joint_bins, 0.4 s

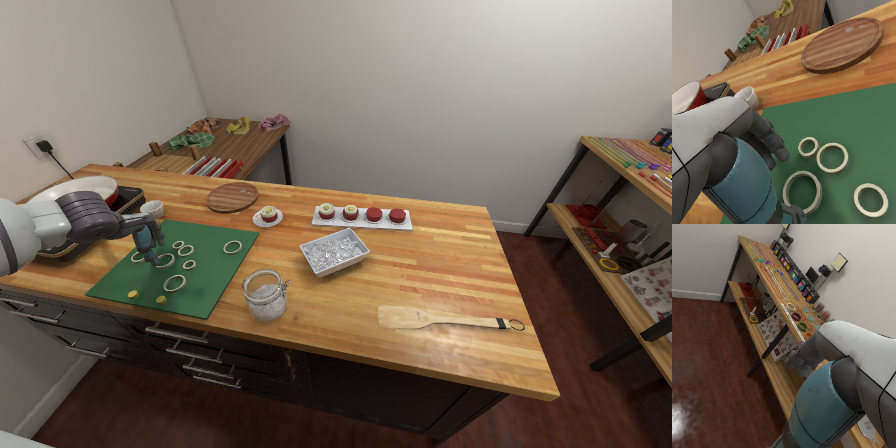R joints 125 102 -82 129 69 -102 65, 421 -585 1308, 0 0 -100, 69 -72 0, 119, tips 21 -14 152, 30 130 154, 6 130 155. L joints 78 93 -86 110 46 -51 71, 552 639 967, 0 0 -100, -84 -55 0, 59, tips 22 -18 154, 30 -98 155, 6 -97 154. Torso joints 539. Base. Head 12 41. Camera 148 17 1525, 74 15 -66, 20 -98 0

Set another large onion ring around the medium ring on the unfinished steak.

128 129 128 128 128 128 128 255 128 128 128 128 128 128 128 128 128 121 124 124 123 118 136 137 127 128 128 128 128 128 128 128 128 128 128 128 128 128 128 128
